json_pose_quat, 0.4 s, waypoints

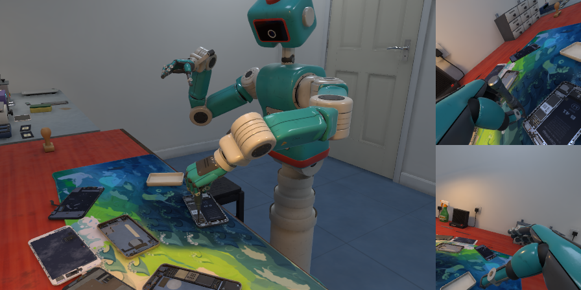R 355 -128 998, 45 66 -60, 88 -21 43, 63, tips 10 -8 81, 14 69 82, 3 70 83, -8 70 80, -19 69 68. L 485 223 831, -9 -40 -91, -94 34 -5, 5, tips 10 -20 82, 10 -40 83, 4 -30 43, -6 -28 37, -14 -27 35. Camera 745 728 1108, -49 -81 -31, -85 52 -1
{"right": {"position": [0.355, -0.128, 0.998], "rotation": [0.088, -0.642, -0.623, -0.438], "gripper": 0.063, "thumb": [0.010, -0.008, 0.081], "index": [0.014, 0.069, 0.082], "middle": [0.003, 0.070, 0.083], "ring": [-0.008, 0.070, 0.080], "little": [-0.019, 0.069, 0.068]}, "left": {"position": [0.485, 0.223, 0.831], "rotation": [0.158, 0.559, -0.802, 0.142], "gripper": 0.005, "thumb": [0.010, -0.020, 0.082], "index": [0.010, -0.040, 0.083], "middle": [0.004, -0.030, 0.043], "ring": [-0.006, -0.028, 0.037], "little": [-0.014, -0.027, 0.035]}}

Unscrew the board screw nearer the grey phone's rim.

{"right": {"position": [0.355, -0.128, 0.997]}, "left": {"position": [0.485, 0.223, 0.829], "rotation": [0.151, 0.596, -0.774, 0.149], "gripper": 0.000, "thumb": [0.011, -0.029, 0.079], "index": [0.012, -0.030, 0.080]}}
